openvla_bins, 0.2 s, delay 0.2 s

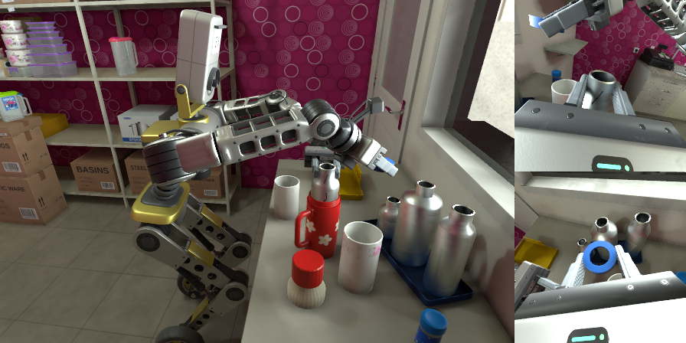R 273 -15 683, 76 39 52, 37 40 -84, 51. L 176 3 786, -14 45 -88, -99 -5 13, 41. Base. Camera 1340, -2 -90 -44

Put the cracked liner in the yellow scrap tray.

157 144 117 129 149 137 95 127 100 114 127 129 127 3 128 128 128
